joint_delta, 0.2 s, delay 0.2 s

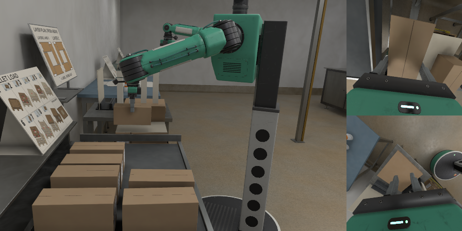R joints 98 61 -91 61 91 -96 -77, 656 -608 1159, 2 1 -100, -98 22 -1, 33. L joints 66 34 -85 99 69 -84 -90, 566 129 910, 1 -1 -100, 43 -90 2, 80. Torso joints 736. Base. Camera -124 1448 1267, 31 -91 -26, -94 -34 4

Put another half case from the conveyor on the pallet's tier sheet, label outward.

R500501500502500500501500 L475478483472472518500486 B500500500
